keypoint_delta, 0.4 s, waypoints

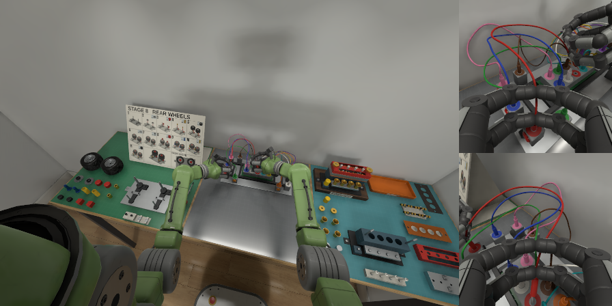R 121 672 557, -55 47 69, 78 0 62, 0, tips 18 -5 132, 18 6 131, -18 7 132, -18 -6 132. L -3 684 529, 69 47 56, 63 0 -78, 0, tips 19 5 132, 18 -5 132, -18 -6 132, -18 6 132. Base. Camera 1630, 0 75 66, 100 0 0

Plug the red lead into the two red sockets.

R501513494496480509496479509t500505497i500493496m500492495r500508495 L500501500t500488491i500518488m500518488r500481487 B500500500
